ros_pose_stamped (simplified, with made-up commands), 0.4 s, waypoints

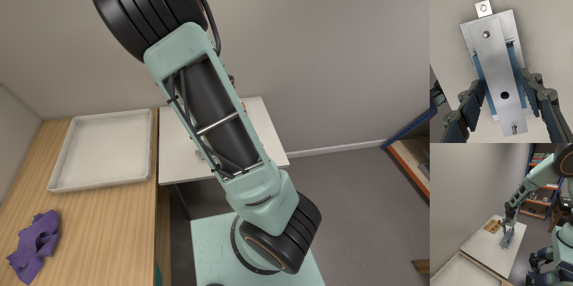R 423 15 79, -1 -3 -100, 100 -3 0, 52. Base. Camera -10 122 713, 55 -10 -83, -19 -98 0
pose: {position: {x: 0.4232, y: 0.0154, z: 0.0789}, orientation: {x: 0.719, y: 0.695, z: -0.012, w: 0.009}}
gripper: {position: 0.0523}
base: {forward: 0.0000, left: 0.0000, turn_left: 0.000}

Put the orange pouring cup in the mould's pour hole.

pose: {position: {x: 0.4248, y: 0.0131, z: 0.0909}, orientation: {x: 0.713, y: 0.701, z: -0.008, w: 0.014}}
